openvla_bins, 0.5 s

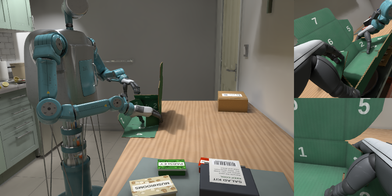R 24 113 1147, 37 58 72, 92 -14 -37, 84, tips 16 -3 124, 21 97 126, 4 96 125. L -94 -8 1358, 19 95 -26, -66 32 68, 81, tips 16 1 124, 21 -96 125, 4 -95 125. Base. Camera 1230, -4 -98 -21

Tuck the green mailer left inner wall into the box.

128 128 128 128 128 128 215 128 128 128 128 128 128 128 128 128 127 134 122 114 96 103 214 128 128 128 128 129 129 128 128 128 128 128 128
